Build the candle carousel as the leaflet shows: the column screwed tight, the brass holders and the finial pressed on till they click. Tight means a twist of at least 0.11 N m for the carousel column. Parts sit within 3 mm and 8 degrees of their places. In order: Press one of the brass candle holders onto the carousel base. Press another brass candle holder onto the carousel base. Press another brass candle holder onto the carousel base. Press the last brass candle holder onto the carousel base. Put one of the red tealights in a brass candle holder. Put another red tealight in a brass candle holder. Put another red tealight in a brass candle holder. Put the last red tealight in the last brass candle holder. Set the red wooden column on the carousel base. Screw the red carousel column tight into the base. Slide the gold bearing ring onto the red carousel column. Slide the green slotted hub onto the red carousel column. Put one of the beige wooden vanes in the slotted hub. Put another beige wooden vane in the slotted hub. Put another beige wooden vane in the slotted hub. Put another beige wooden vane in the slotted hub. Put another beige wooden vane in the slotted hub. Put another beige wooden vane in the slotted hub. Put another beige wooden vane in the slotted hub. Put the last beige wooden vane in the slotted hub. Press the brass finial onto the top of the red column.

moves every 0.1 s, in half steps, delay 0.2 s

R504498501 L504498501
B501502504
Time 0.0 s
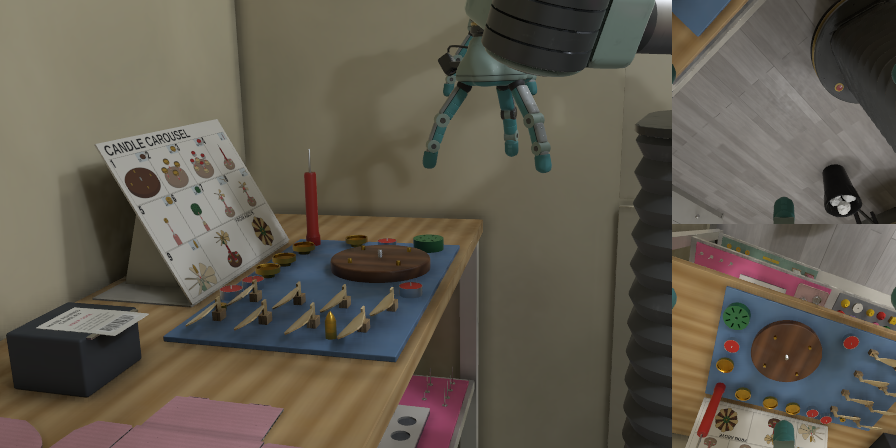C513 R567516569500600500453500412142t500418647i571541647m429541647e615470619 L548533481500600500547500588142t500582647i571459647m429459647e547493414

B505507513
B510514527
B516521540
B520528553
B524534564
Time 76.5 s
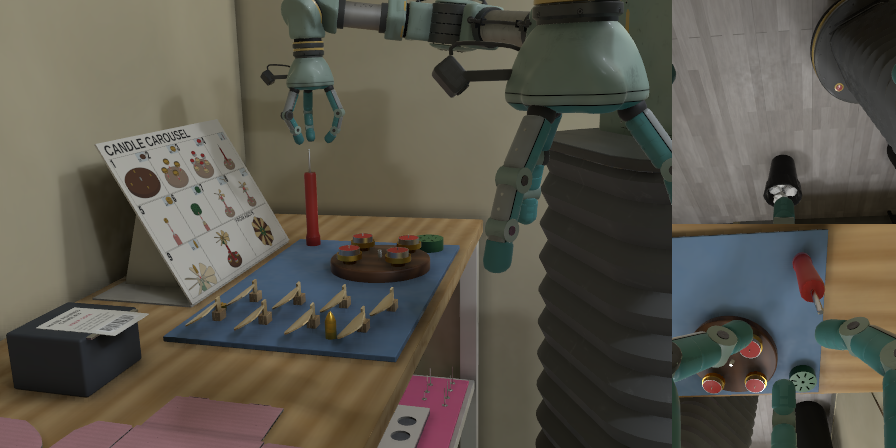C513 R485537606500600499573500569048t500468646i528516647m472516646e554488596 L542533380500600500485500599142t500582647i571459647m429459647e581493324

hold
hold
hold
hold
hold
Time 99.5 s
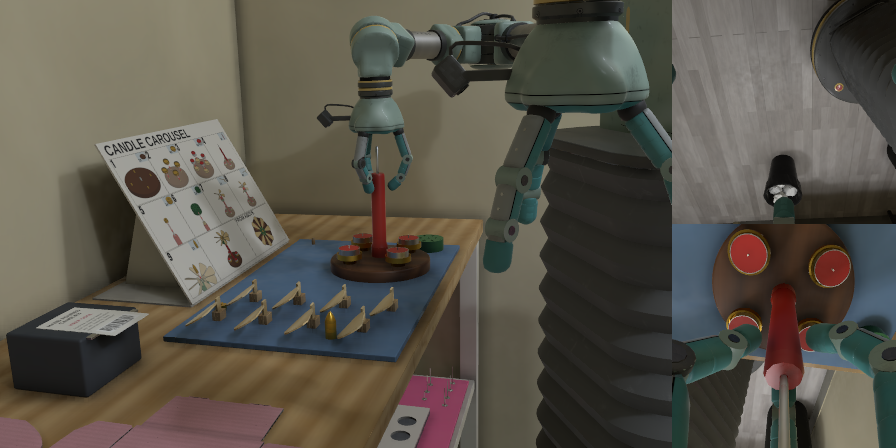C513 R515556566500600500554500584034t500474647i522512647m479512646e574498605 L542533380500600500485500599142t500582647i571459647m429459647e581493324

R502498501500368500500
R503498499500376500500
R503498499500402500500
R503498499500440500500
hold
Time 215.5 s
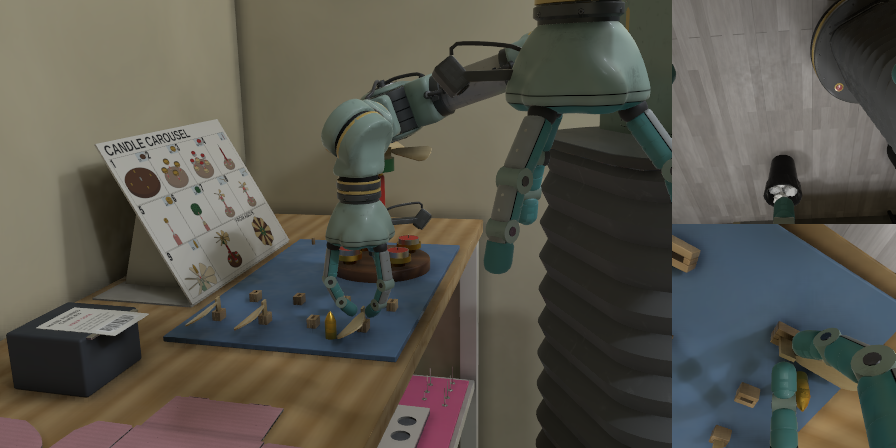C513 R505585491500600500469500405084t500381620i513507647m487508647e522524559 L542533379500600500485500599142t500582647i571459647m429459647e581492324

Ri496498500m504498500
hold
hold
Ri497499499m503499499
Ri496498498m504498498
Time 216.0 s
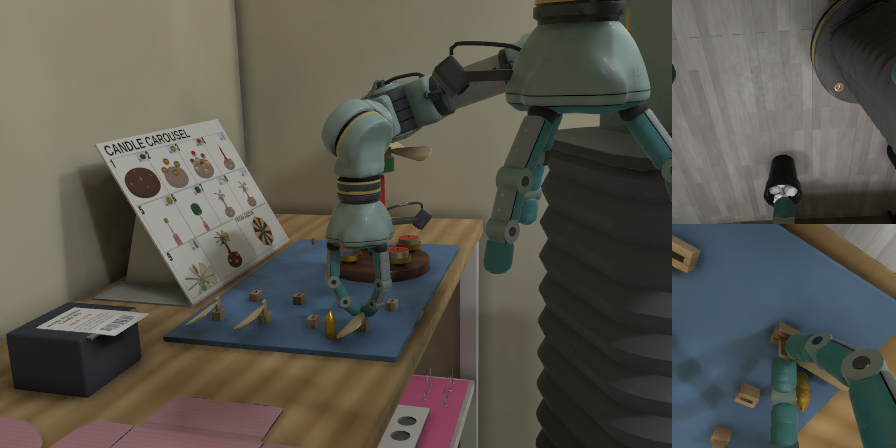C513 R505585491500600500469500405077t500381620i509505647m491505647e522524559 L542533379500600500485500599142t500582647i571459647m429459647e581492324

Ri494498497m505498497
hold
Ri493499497m505499497
Rm506500498
hold
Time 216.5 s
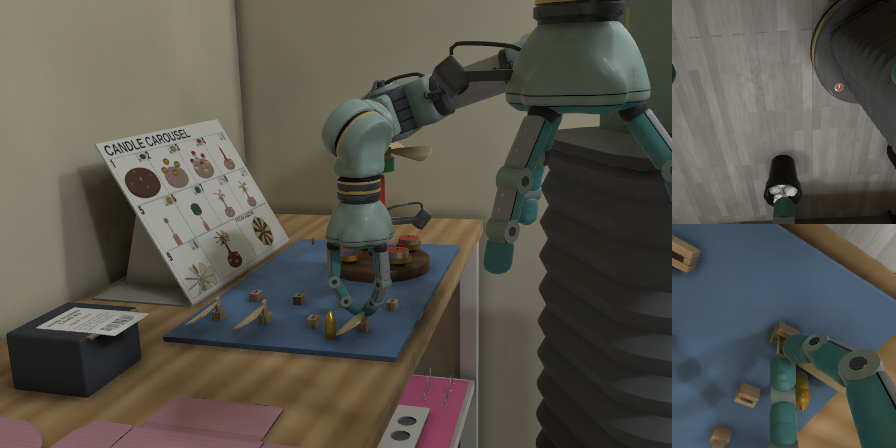C513 R505585491500600500469500405075t500381620i508504647m492503647e522524559 L542533379500600500485500599142t500582647i571459647m429459647e581492324

R502492501
R502482501
R502458501
R501430503
R502396505
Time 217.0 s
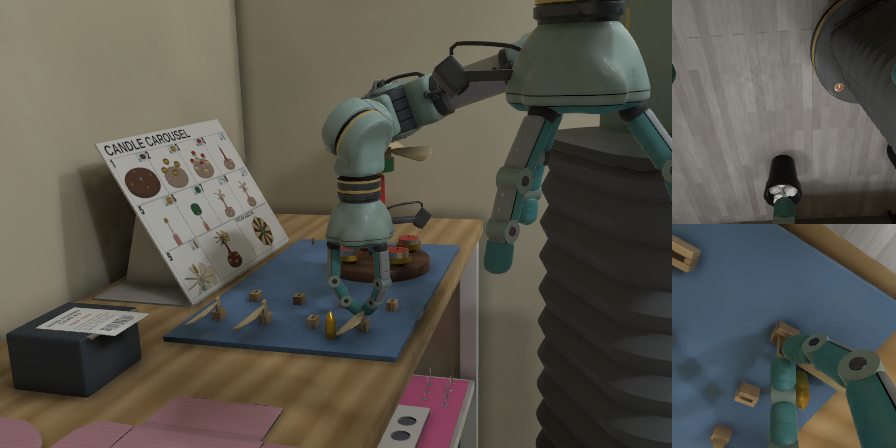C513 R505585490500600500469500405075t500381620i507504647m492504647e522524559 L542533379500600500485500599142t500582647i571459647m429459647e581492324

R505368508500498500500
R511348517500496500500
R516342532500492500500
R527358559501484498500
R540390594501474498500
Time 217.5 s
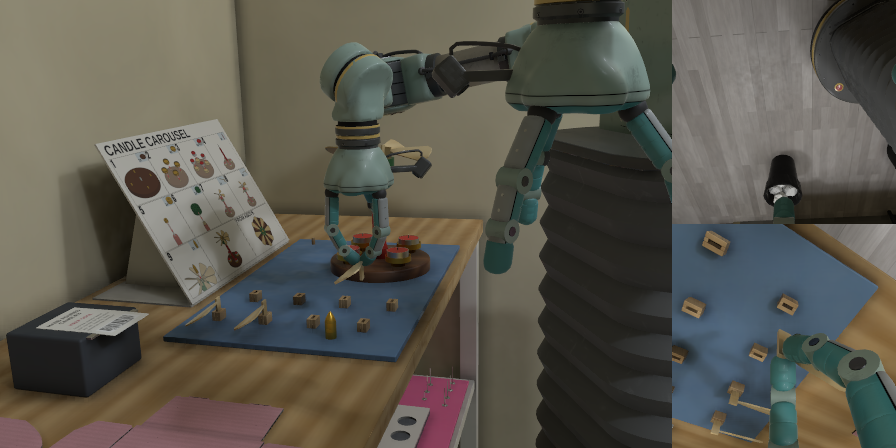C513 R505564491499600500470500405075t500381620i507504647m492504647e519512560 L542533379500600500485500599142t500582647i571459647m429459647e581492324

R550422625501466498500
R550444647498460499500
R545452655500458500500
R537456659501458498500
R527458659501458498500
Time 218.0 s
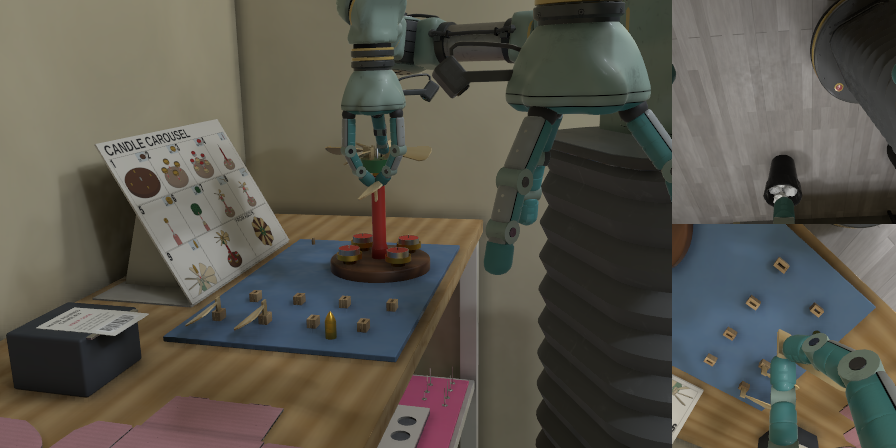C513 R512542510499600500487500401075t500381620i507504647m492504647e530496577 L542533379500600500485500599142t500582647i571459647m429459647e581492324

R518458660501458498500
R508460657500458500500
R502464650502460501500
R499480625502466501500
R495504588502476501500
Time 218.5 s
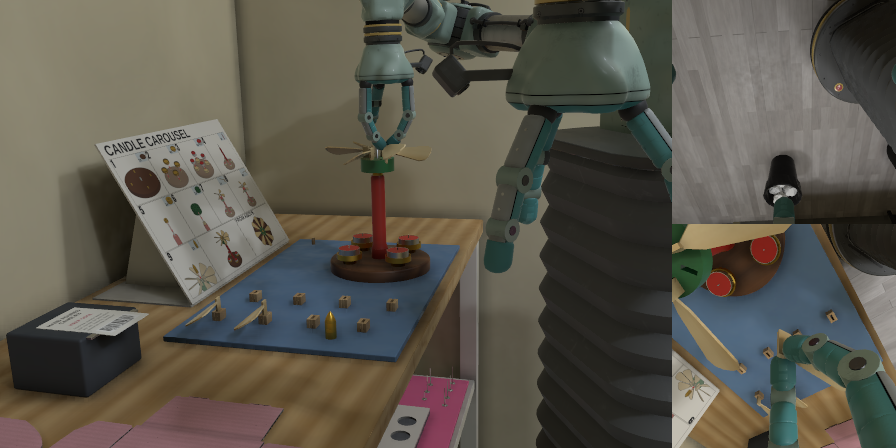C513 R517533543500600499517499402075t500381620i507504647m492504647e558492599 L542533380500600500485500599142t500582647i571459647m429459647e581492324

R497520548503486499500
hold
R500506504
hold
hold
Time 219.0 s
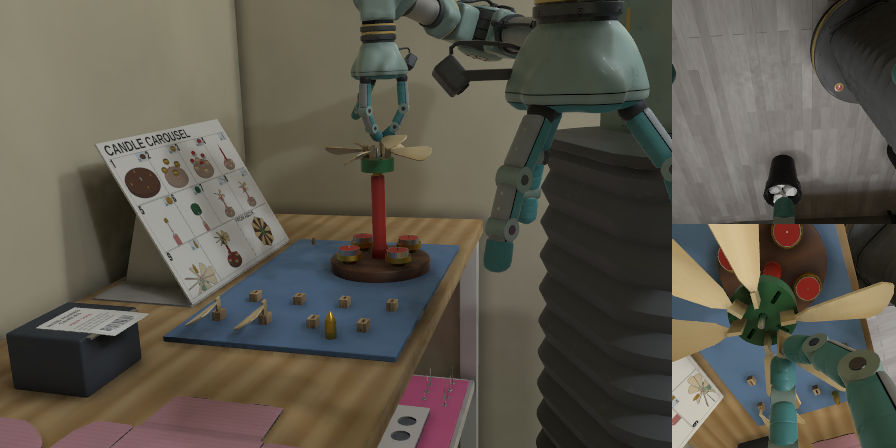C513 R516533561500600499534499406075t500381620i507504647m492504647e570493603 L542533380500600500485500599142t500582647i571459647m429459647e581492324

hold
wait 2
R503498499
R503498497
hold
hold
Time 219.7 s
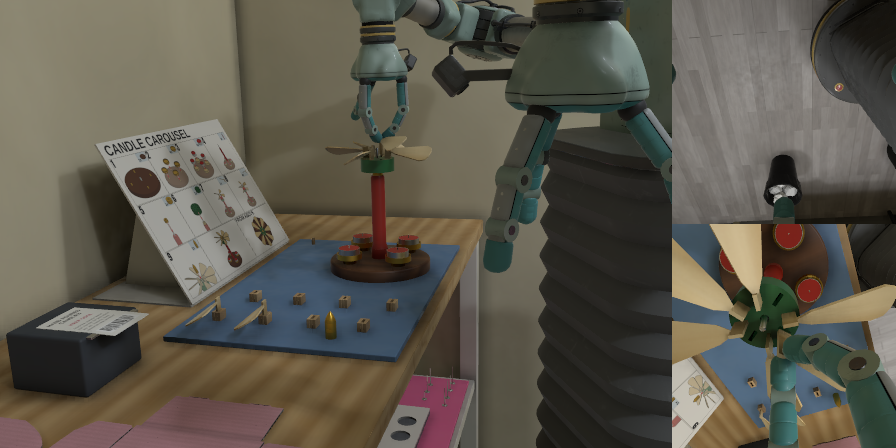C513 R516534562500600500534500406075t500381620i507504647m492504647e570493603 L542533380500600500485500599142t500582647i571459647m429459647e581492324

hold
R501502498499506502500
R499506497499510502500
R499508497499510502500
R501508498
R503508499
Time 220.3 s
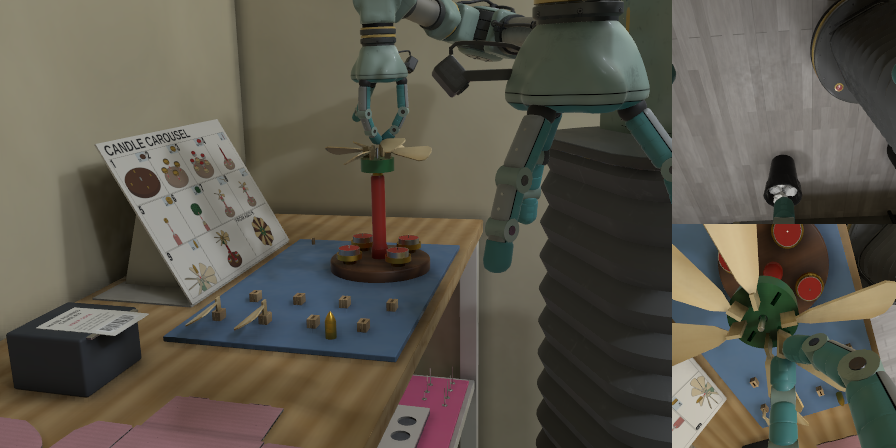C513 R516534561500600500531500405075t500381620i507504647m492504647e570493603 L542533380500600500485500599142t500582647i571459647m429459647e581492324

R503508499
hold
hold
hold
hold
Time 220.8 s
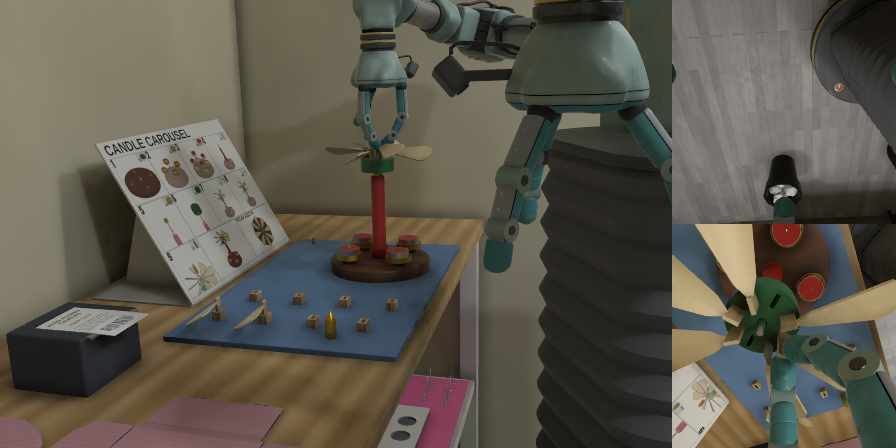C513 R516536561499600500529500404075t500381620i507504647m492504647e570494604 L542533380500600500485500599142t500582647i571459647m429459647e581492324

R502508501
R503514499
R503514499
hold
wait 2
Ri502501500m498501500
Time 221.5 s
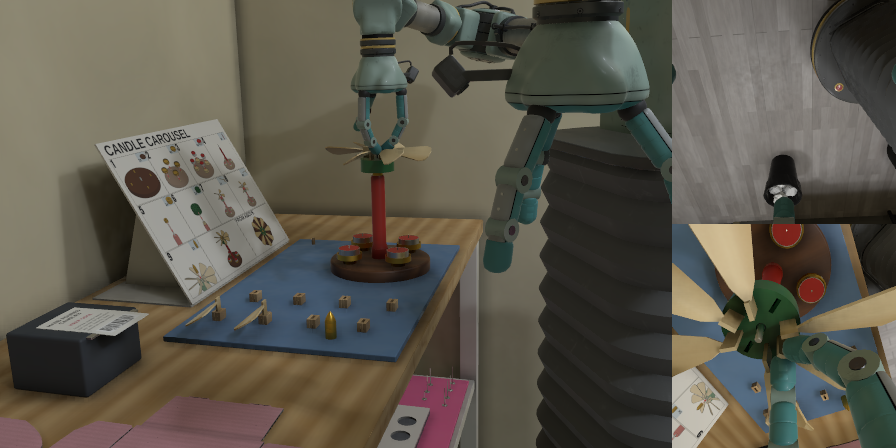C513 R516539561499600500529500404075t500381620i507504647m492504647e571494604 L542533380500600500485500599142t500582647i571459647m429459647e581492324

Ri503502500m497502500
hold
Ri503502500m497502500
Ri503502500m497502500
Ri503502500m497502500
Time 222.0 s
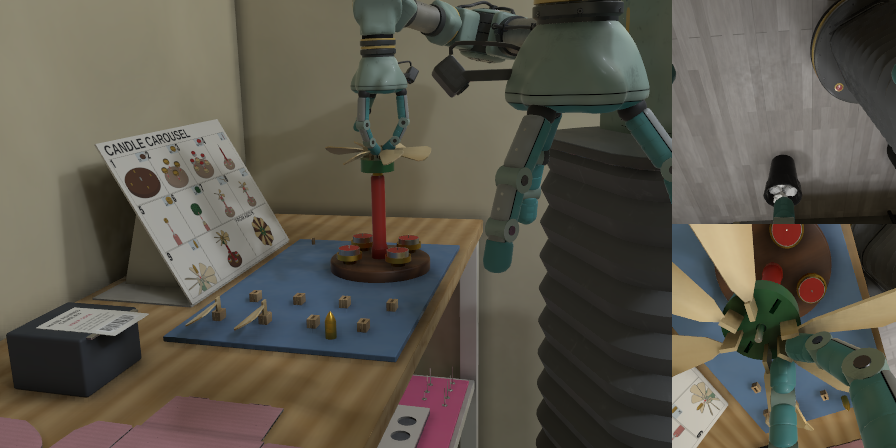C513 R516539561499600500529500404078t500381620i510505647m490505647e571494604 L542533380500600500485500599142t500582647i571459647m429459647e581492324

hold
Rm499501500
hold
hold
R504478495
R505456487500502500500
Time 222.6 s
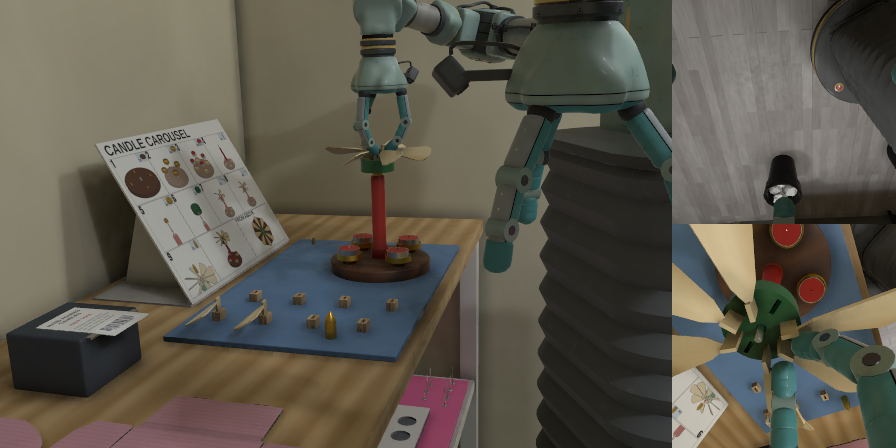C513 R516539561499600500529500404083t500381620i513507647m487507647e571494604 L542533380500600500485500599142t500582647i571459647m429459647e581492324

R497426467500504500500
R487414444500508500500
R460450419500516500500e408468460
R436502402500526500500e390486446
R419558396500530500500e389506442
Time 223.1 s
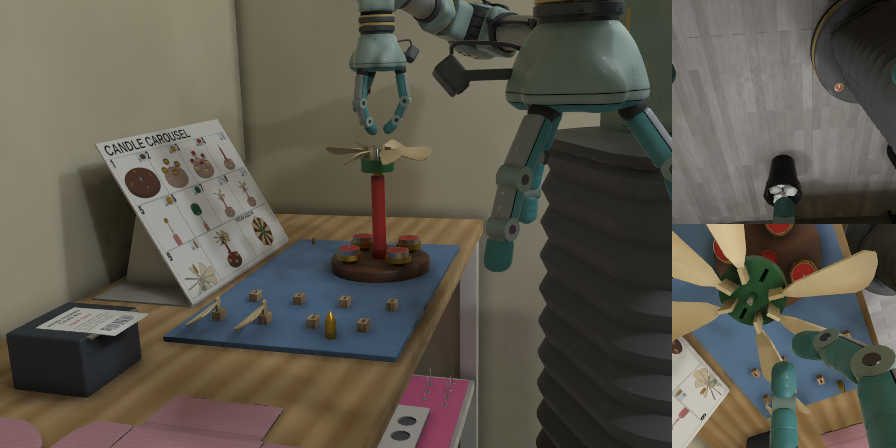C513 R515528555499600499526500404083t500381620i513507647m487507647e566492602 L542533380500600500485500599142t500582647i571459647m429459647e581492324

R415586396500532500500
R415598400500530500500
R416600403500530500500
R416600403499530502500
R416600403499532502500
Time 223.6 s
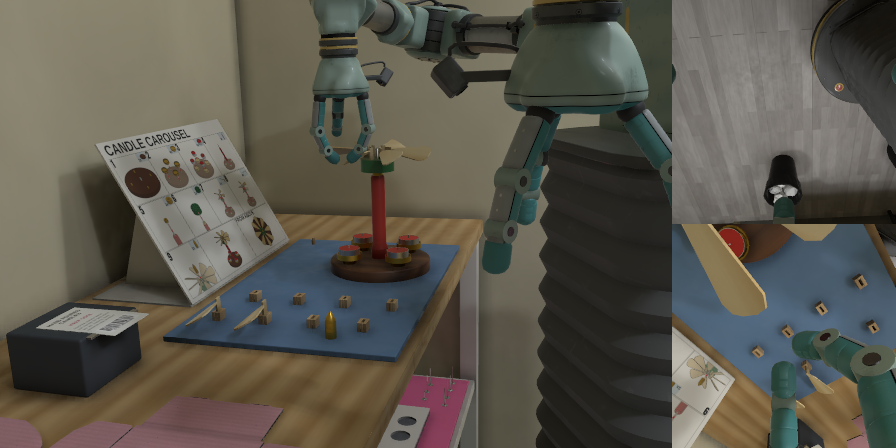C513 R498540534500600500506500400083t500381620i513507647m487507647e544493590 L542533380500600500485500599142t500582647i571459647m429459647e581492324

R415600402499532502500
R415600402499532502500
R418604406499530502500
R424606412499528502500
R438608430499522502500
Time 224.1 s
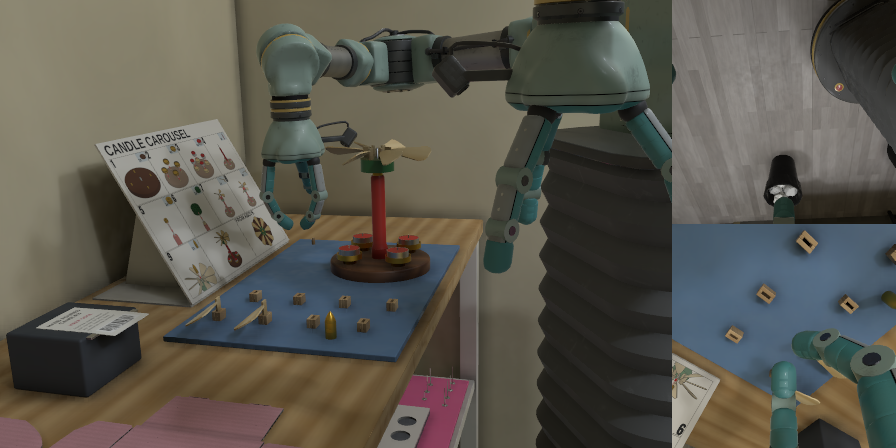C513 R480561514501600500483500401083t500381620i513507647m487507647e525505571 L542533380500600500485500599142t500582647i571459647m429459647e581492324

R454602451499516502500
R476582474
R488558491
R498530499
hold
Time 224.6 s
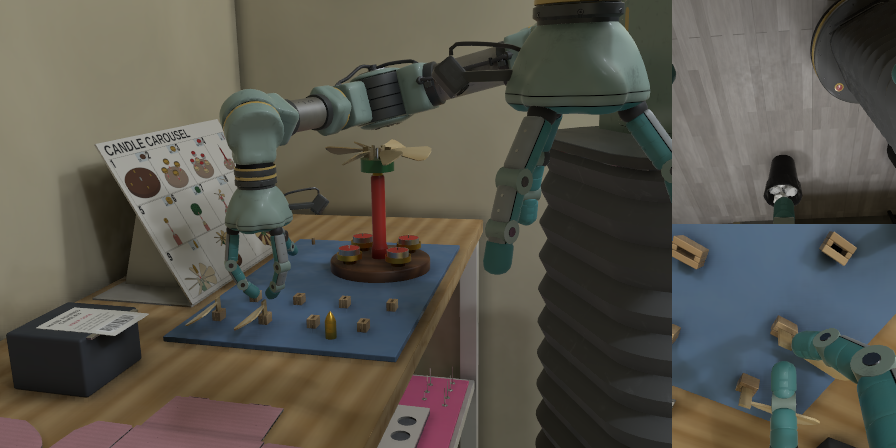C513 R469582501501600500470500404083t500381620i513507647m487507647e517518554 L542533379500600500485500599142t500582647i571459647m429459647e581492324

hold
hold
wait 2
R503498503
hold
hold
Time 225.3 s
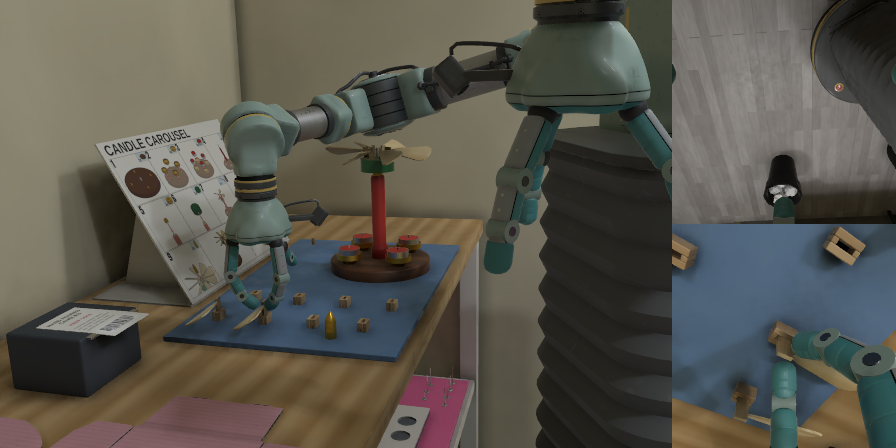C513 R469585501500600500470500404083t500381620i513507647m487507647e518521553 L542533379500600500485500599142t500582647i571459647m429459647e581492324

hold
R501496503i497498500m503498500
hold
hold
Ri497498500m503498500
Ri497498500m504498500
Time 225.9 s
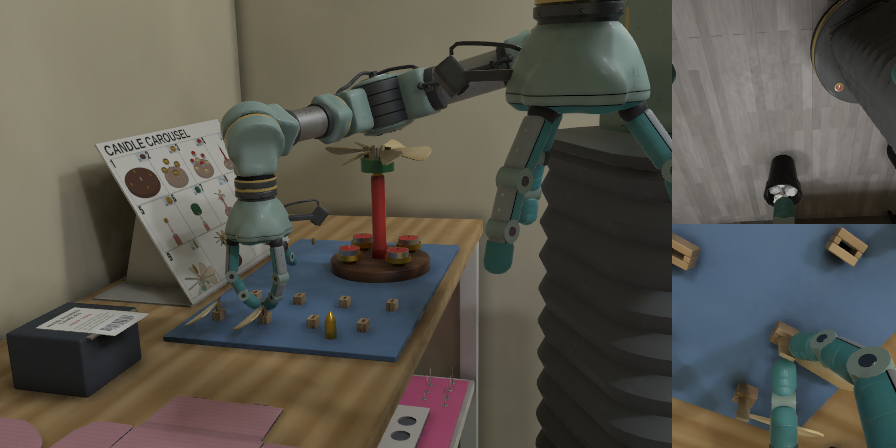C513 R469585502500600500470500404080t500381620i511506647m489506647e518521553 L542533379500600500485500599142t500582647i571459647m429459647e581492324

Ri497499500
hold
Ri497499499m503499499
Ri495499498m504499498
Ri494498498
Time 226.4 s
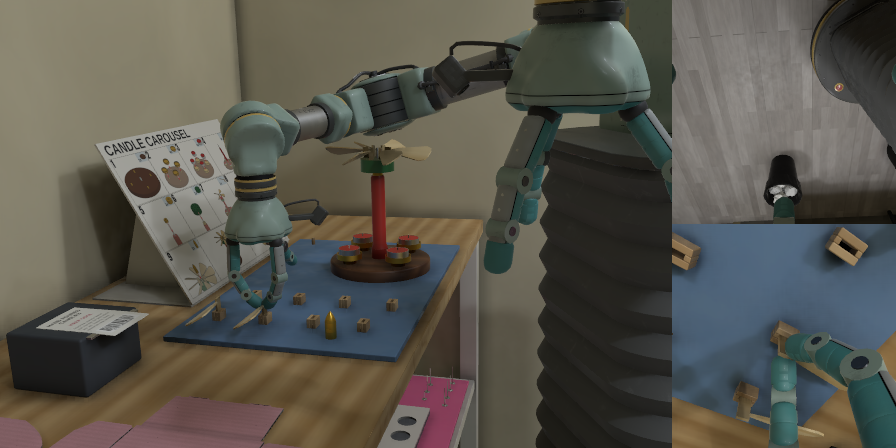C513 R469585502500600500470500404076t500381620i509505647m492504647e518520553 L542533379500600500485500599142t500582647i571459647m429459647e581492324

Ri493498498
Ri493499497
Rm505500498
hold
R502494501
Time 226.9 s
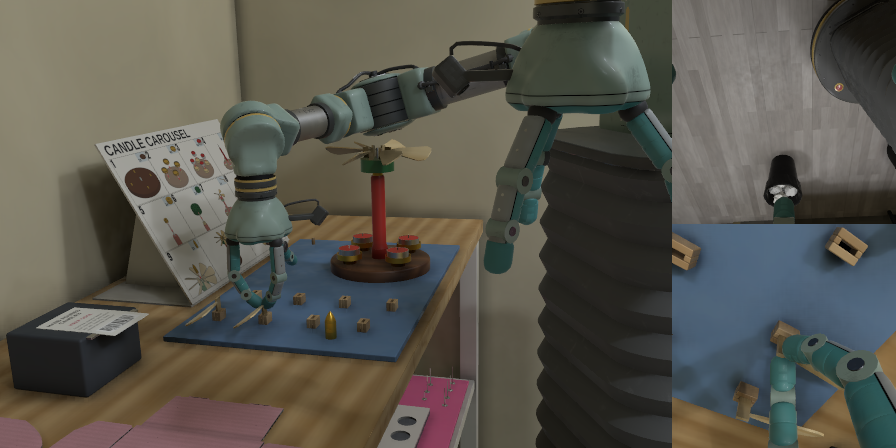C513 R469585502500600500470500404075t500381620i507504647m491504647e518520553 L542533379500600500485500599142t500582647i571459647m429459647e581492324

R502484501
R504464501
R503438503
R504408508500502500500
R504382512500504500500
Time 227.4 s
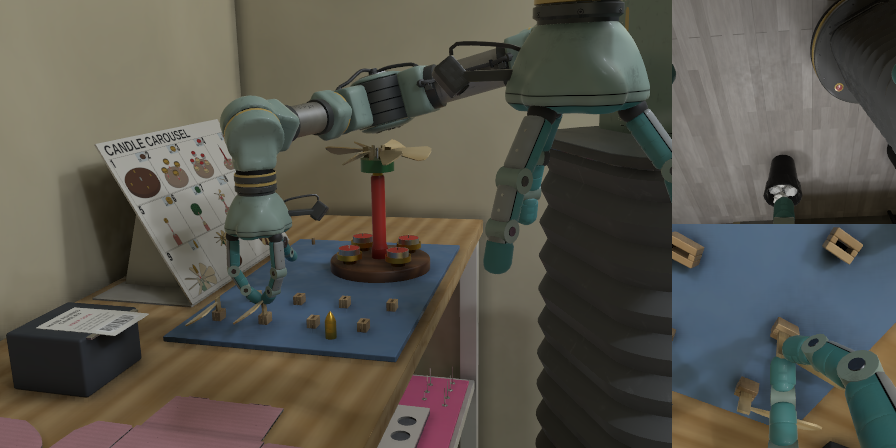C513 R469582502500600500470500404075t500381620i507504647m492504647e518519553 L542533379500600500485500599142t500582647i571459647m429459647e581492324

R507366528500510500500
R511364551500518500500
R516378583500530500500
R523402611500540500500
R533424630500546500500
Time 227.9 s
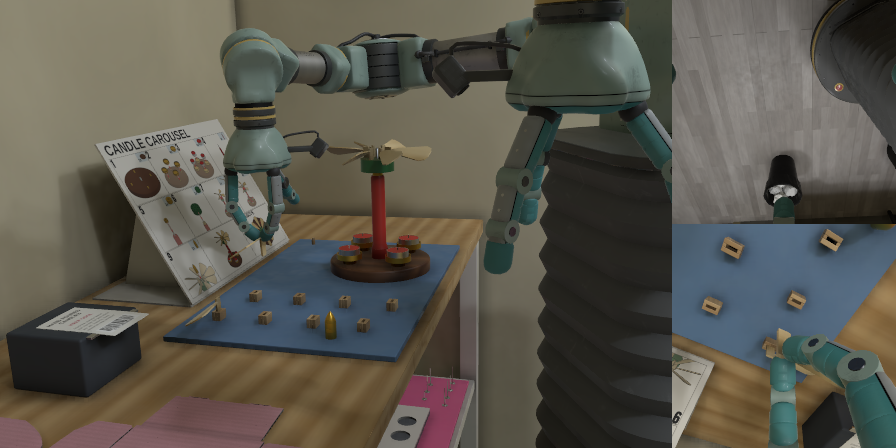C513 R470558507500600500464500407075t500381620i507504647m492504647e517506558 L542533379500600500485500599142t500582647i571459647m429459647e581492324

R543436637501550498500
R555438633500552500500
R566440627501554498500
R578438618500554500500
R589438612501554498500
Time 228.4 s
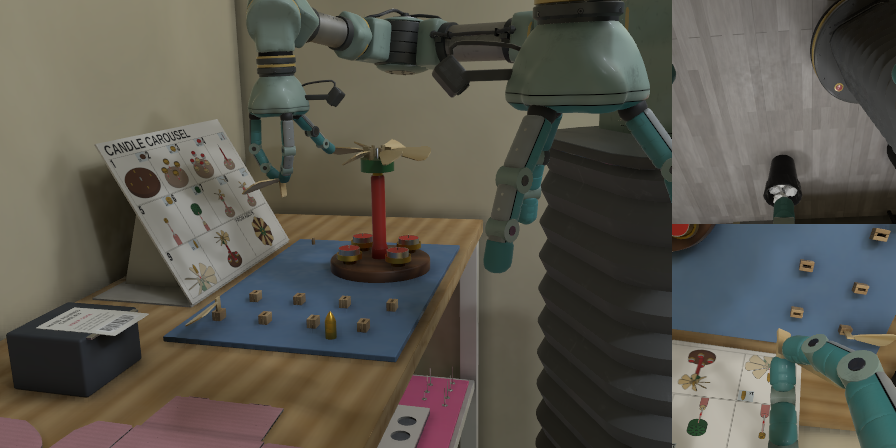C513 R477543533499600500435499424075t500381620i507504647m492504647e529497576 L542533380500600500485500599142t500582647i571459647m429459647e581492324

R600438603500554500500
R610440596501554498500
R614452585500550500500
R612472573501546498500
R591502555501536498500
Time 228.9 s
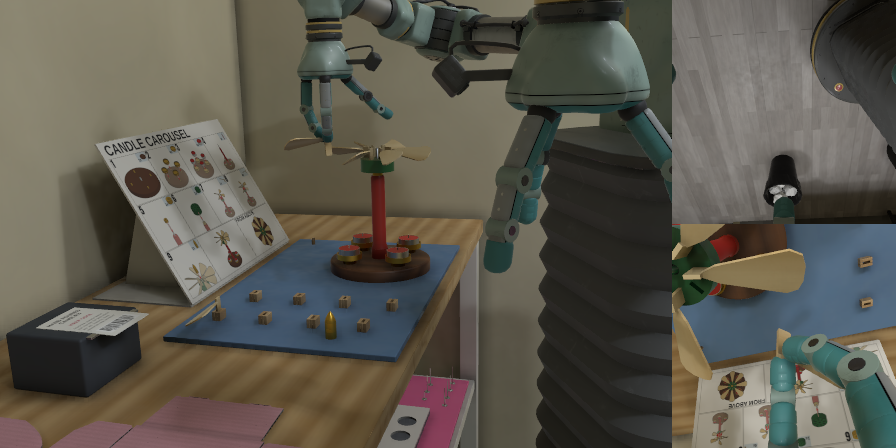C513 R496530556499600500411499454075t500381620i507504647m492504647e549493594 L542533380500600500485500599142t500582647i571459647m429459647e581492324

R558528532501522498500
R527536514
R508526503
hold
hold
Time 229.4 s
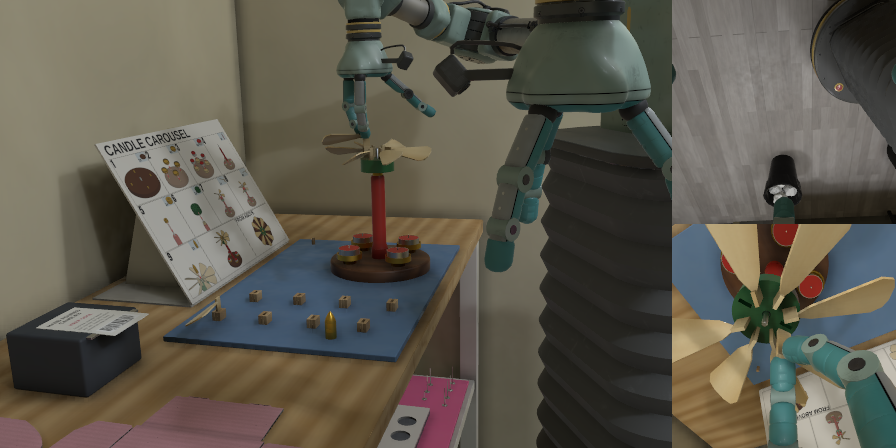C513 R510533565500600500404500473075t500381620i507504647m492504647e566494602 L542533380500600500485500599142t500582647i571459647m429459647e581492324

hold
hold
hold
hold
R501498496
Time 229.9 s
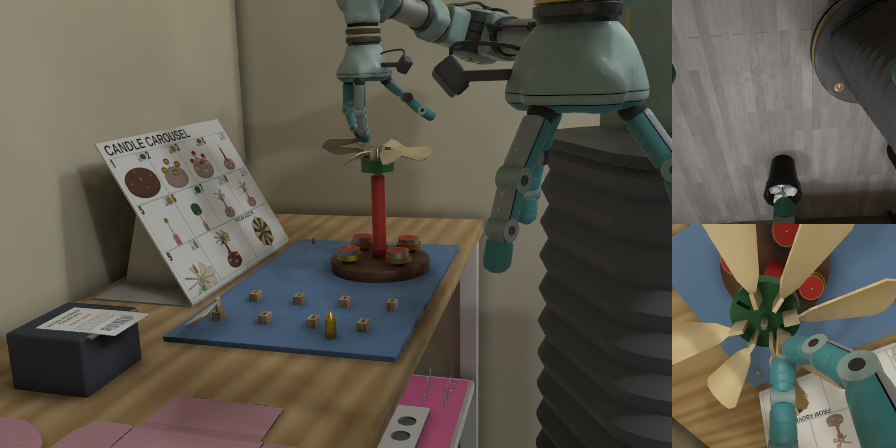C513 R510534565500600500404500473075t500381620i507504647m492504647e567494602 L542533380500600500485500599142t500582647i571459647m429459647e581492324

hold
hold
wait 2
R503500499501502503500
R501502498503504503500
R501506498
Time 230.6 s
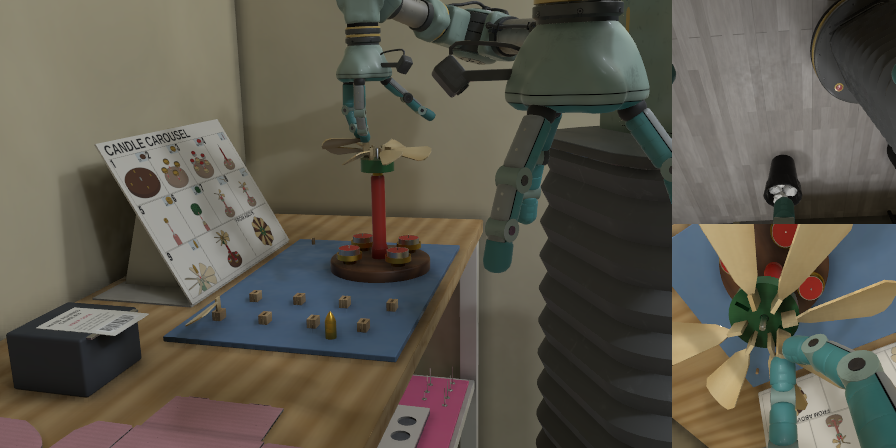C513 R510534565500600500404500473075t500381620i507504647m492504647e566494602 L542533380500600500485500599142t500582647i571459647m429459647e581492324

R501508498504502501500
R503508499
R503508499
hold
hold
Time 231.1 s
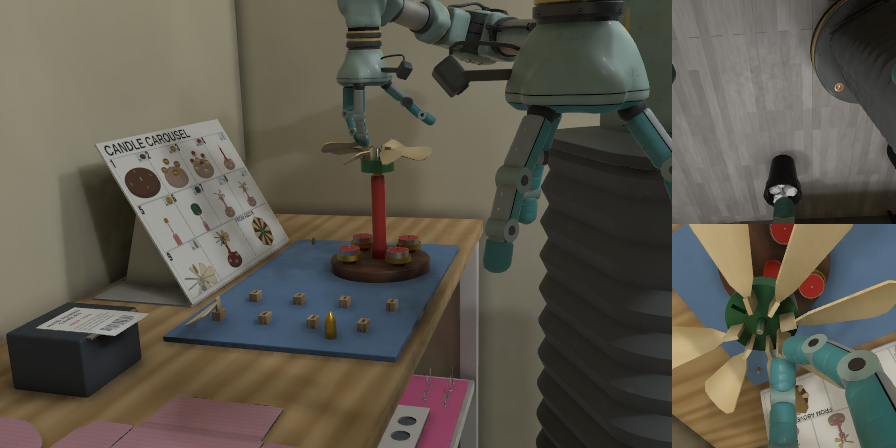C513 R510535564499600502403499474075t500381620i507504647m492504647e566495602 L542533380500600500485500599142t500582647i571459647m429459647e581492324

hold
hold
R503508499
R503514499
R503514499
R504506500
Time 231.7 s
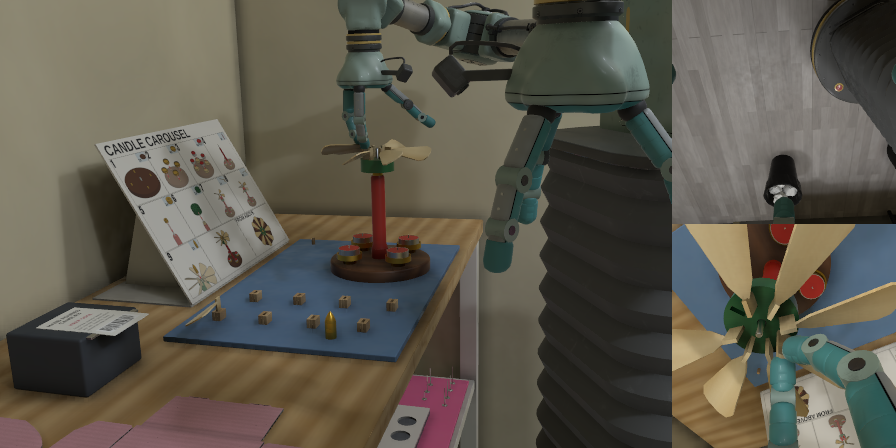C513 R510537564499600502403499474075t500381620i507504647m492504647e567495602 L542533380500600500485500599142t500582647i571459647m429459647e581492324

hold
hold
R503498499
hold
Ri503502500m497502500
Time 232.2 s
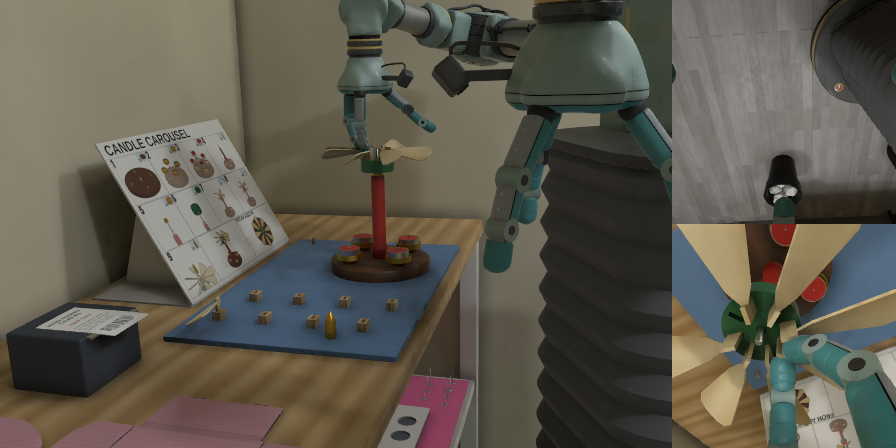C513 R510538564499600502403499474075t500381620i507504647m492504647e567495602 L542533380500600500485500599142t500582647i571459647m429459647e581492324

hold
Ri503502500m497502500
Ri503502500m497502500
Ri503502500
Ri503502500
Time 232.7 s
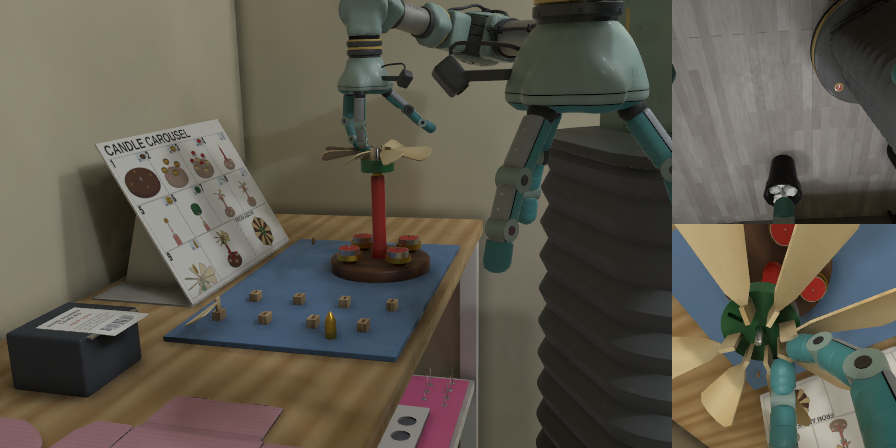C513 R510539564499600502403499474079t500381620i509505647m489506647e567495602 L542533380500600500485500599142t500582647i571459647m429459647e581492324

hold
Ri502501500
hold
hold
R499478497
R489458494500498500500
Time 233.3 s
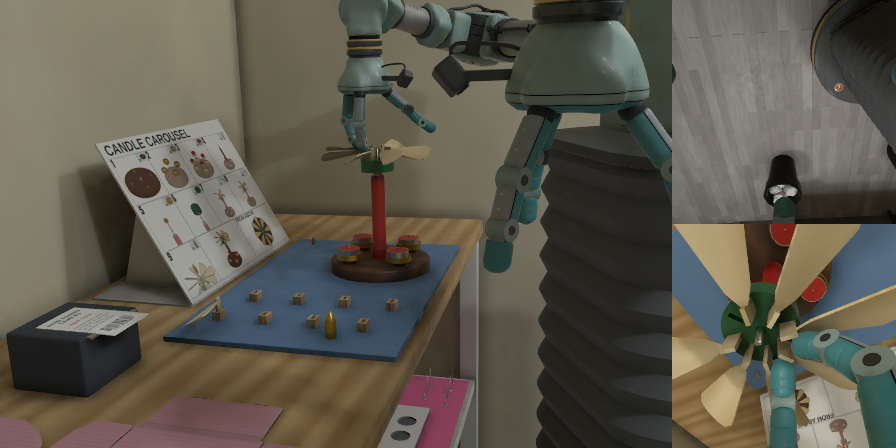C513 R510539564499600502403499474083t500381620i513508647m487507647e567495602 L542533380500600500485500599142t500582647i571459647m429459647e581492324

R467436475500490500500
R443434451500478500500
R417458425500464500500
R401490404500454500500
R395522393501448498500
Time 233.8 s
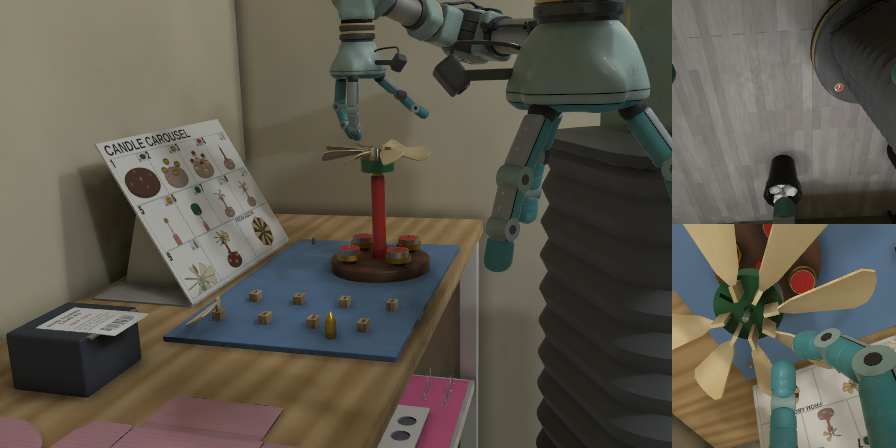C513 R506531561499600502405499470083t500381620i513508647m487507647e560494600 L542533380500600500485500599142t500582647i571459647m429459647e581492324

R393538390501444498500
R393544390498444499500
R395544391498444499500m500501500
R395546391497444501500
R395548393499444502500
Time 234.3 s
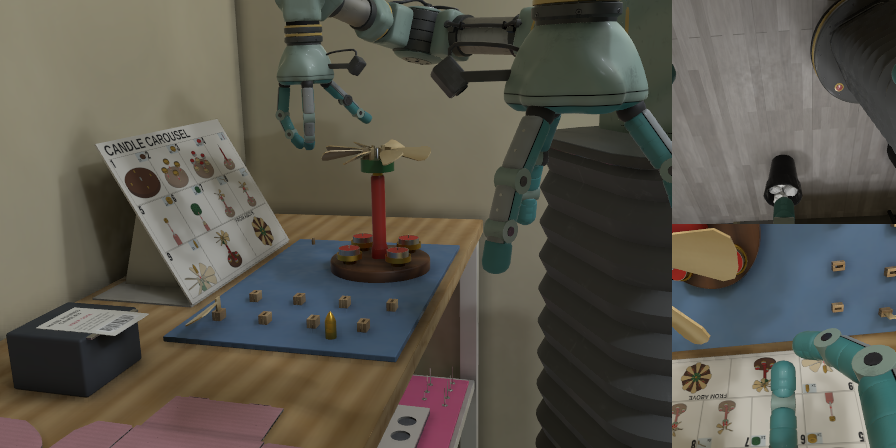C513 R484534540500600502422501438083t500381620i513508647m487507647e536493584 L542533380500600500485500599142t500582647i571459647m429459647e581492324

R396554394499444502500
R401566399499448502500
R417590414497454501500
R433616433497464501500
R455638456499476502500
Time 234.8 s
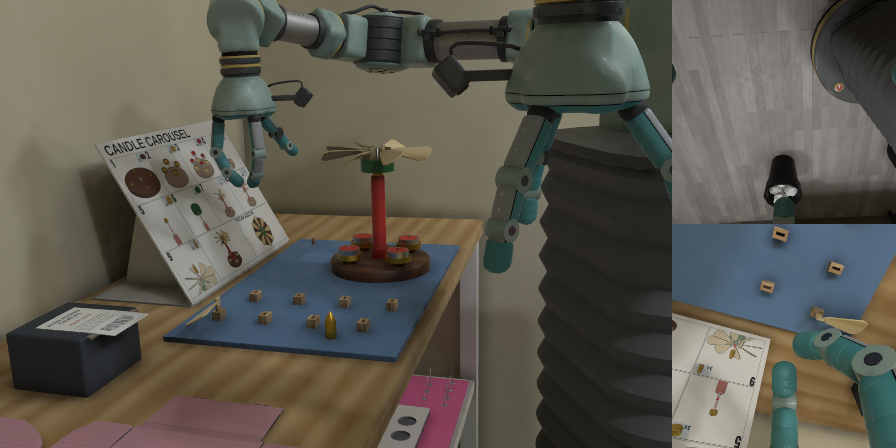C513 R462545518500600501452501412084t500381620i513508647m487508647e518496560 L542533380500600500485500599142t500582647i571459647m429459647e581492324

R472648473499484502500
R486640486
R495622496499496502500
R498590499
R502560501
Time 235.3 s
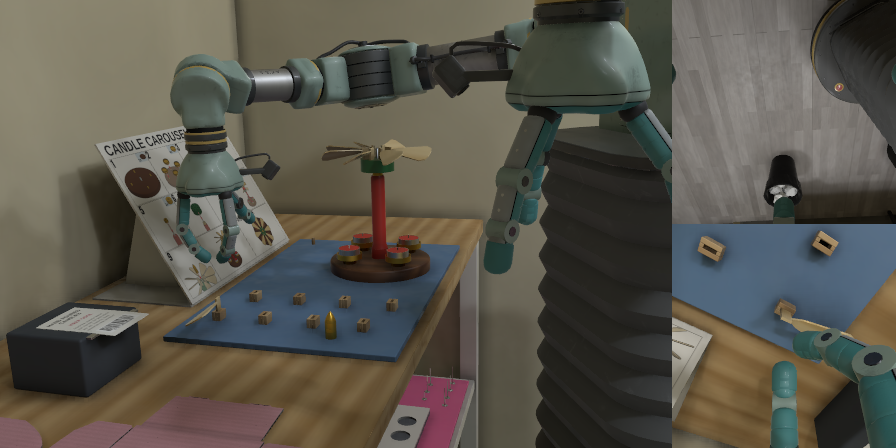C513 R452572507501600500469500405084t500381620i513508647m487508647e512511544 L542533379500600500485500599142t500582647i571459647m429459647e581492324

R502530501
R503512503
hold
hold
hold
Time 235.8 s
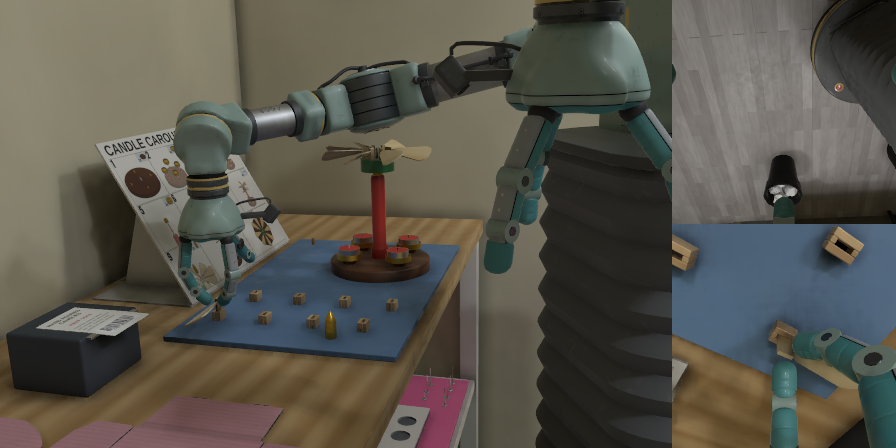C513 R451585507500600500470500405084t500381620i513508647m487508647e513518541 L542533379500600500485500599142t500582647i571459647m429459647e581492324

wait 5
Ri497498500m503498500
hold
hold
Ri497498500m504498499
Ri497498500m504498499
Ri497498500
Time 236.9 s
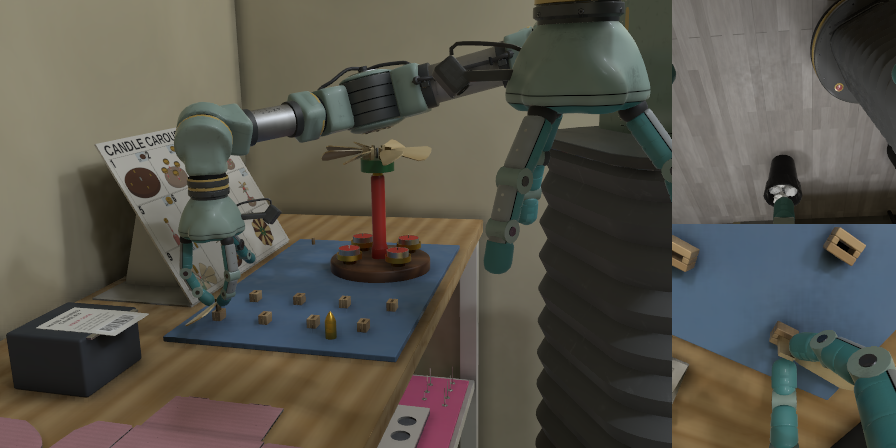C513 R451585507500600500470500405080t500381620i511506647m490506647e513518542 L542533379500600500485500599142t500582647i571459647m429459647e581492324

hold
Ri496498500m502498500
Ri495499499m503498499
Ri495499499m504498499
R503498503i494499497m505498498
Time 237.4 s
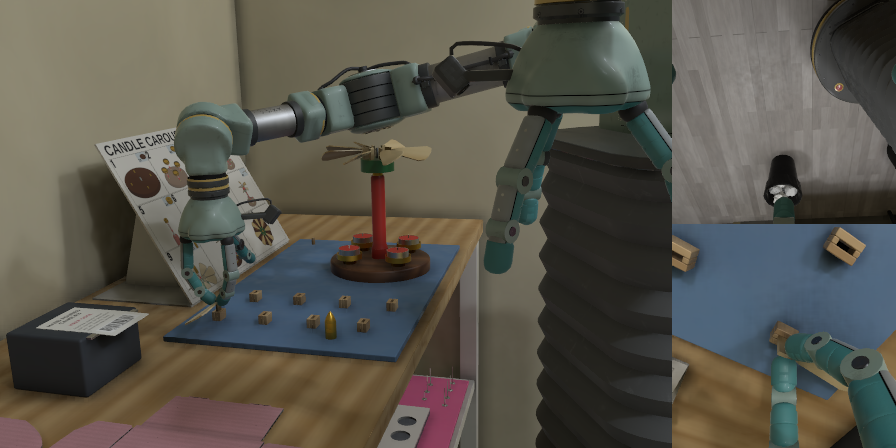C513 R451585507500600500469500405076t500381620i509504647m492504647e513518542 L542533379500600500485500599142t500582647i571459647m429459647e581492324

Ri495500497m506499497
Ri495501498m507500497
hold
R504492501
R504480501
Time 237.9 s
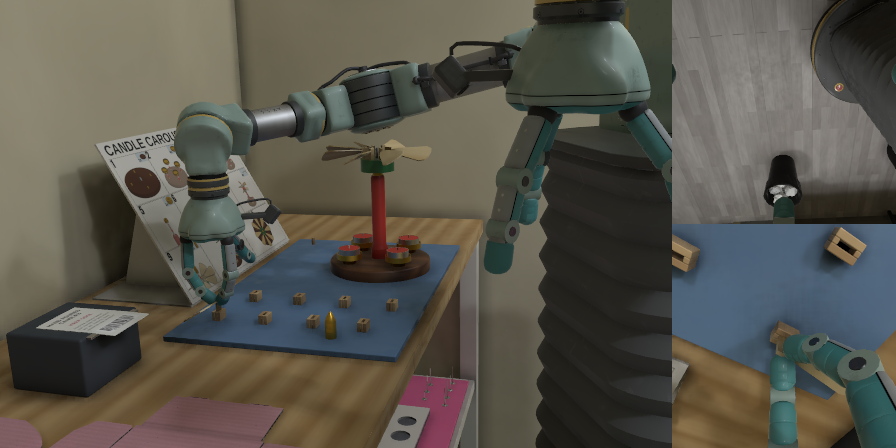C513 R451585507500600500470500405075t500381620i508504647m493503647e513518542 L542533379500600500485500599142t500582647i571459647m429459647e581492324

R504458501
R503430503500498500500
R508398507500494500500
R513368516500488500500
R527356531500474500500
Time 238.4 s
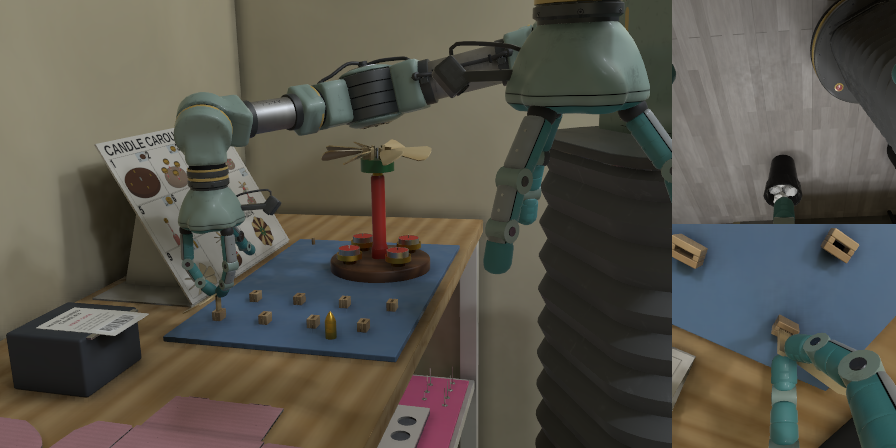C513 R451580507500600500470500405075t500381620i508505648m493504647e513515543 L542533379500600500485500599142t500582647i571459647m429459647e581492324

R544358555500456500500
R563376577500436500500
R581398598500418500500
R595416607501406498500
R603426613501400498500
